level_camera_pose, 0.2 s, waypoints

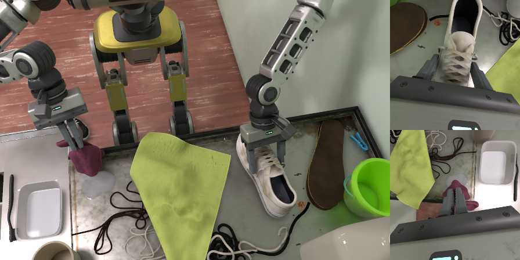R -251 713 322, 23 84 -49, -90 0 -43, 5. L 215 796 310, 18 82 -55, -95 0 -31, 69. Camera 1741, 3 89 45, 100 -4 0
R437678331523584451410500457005 L554699327518582445405500469069

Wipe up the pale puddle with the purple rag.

R437678331523584451410500457007 L554699327518582445405500468059
